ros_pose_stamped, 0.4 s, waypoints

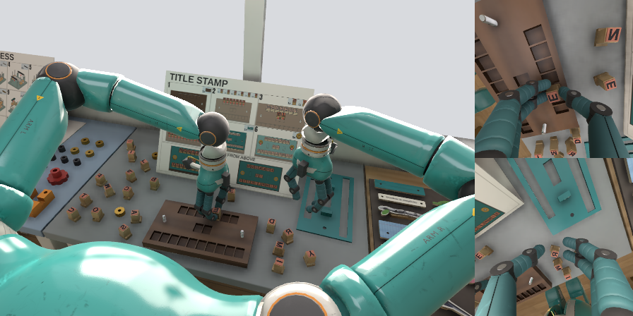R 477 -223 904, 0 -1 -100, -48 -88 0, 27, tips 0 -23 146, 12 22 146, -12 22 146. L 440 -11 849, -2 0 -100, 94 -33 -2, 13, tips 0 16 145, 12 -13 146, -12 -15 147. Base. Camera -77 -196 1451, 76 19 -63, 25 -97 1
right_pose: {position: {x: 0.4771, y: -0.2231, z: 0.9038}, orientation: {x: 0.969, y: -0.249, z: 0.000, w: 0.003}}
right_gripper: {position: 0.0274}
right_thumb: {thumb_x: 0.0000, thumb_y: -0.0227, thumb_z: 0.1456}
right_index: {index_x: 0.0115, index_y: 0.0218, index_z: 0.1464}
right_middle: {middle_x: -0.0115, middle_y: 0.0218, middle_z: 0.1464}
left_pose: {position: {x: 0.4400, y: -0.0114, z: 0.8485}, orientation: {x: -0.816, y: -0.579, z: 0.007, w: 0.007}}
left_gripper: {position: 0.0128}
left_thumb: {thumb_x: 0.0000, thumb_y: 0.0159, thumb_z: 0.1453}
left_index: {index_x: 0.0115, index_y: -0.0127, index_z: 0.1461}
left_middle: {middle_x: -0.0115, middle_y: -0.0153, middle_z: 0.1470}
base: {forward: 0.0000, left: 0.0000, turn_left: 0.000}

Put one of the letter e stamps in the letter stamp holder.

right_pose: {position: {x: 0.4767, y: -0.2223, z: 0.9042}, orientation: {x: 0.969, y: -0.249, z: 0.001, w: 0.002}}
right_gripper: {position: 0.0282}
right_thumb: {thumb_x: 0.0000, thumb_y: -0.0230, thumb_z: 0.1457}
right_index: {index_x: 0.0115, index_y: 0.0223, index_z: 0.1471}
right_middle: {middle_x: -0.0115, middle_y: 0.0224, middle_z: 0.1471}
left_pose: {position: {x: 0.4399, y: -0.0112, z: 0.8485}, orientation: {x: -0.815, y: -0.580, z: 0.003, w: 0.010}}
left_gripper: {position: 0.0206}
left_thumb: {thumb_x: 0.0000, thumb_y: 0.0194, thumb_z: 0.1453}
left_index: {index_x: 0.0115, index_y: -0.0178, index_z: 0.1461}
left_middle: {middle_x: -0.0115, middle_y: -0.0183, middle_z: 0.1470}
base: {forward: -0.0001, left: 0.0002, turn_left: 0.000}
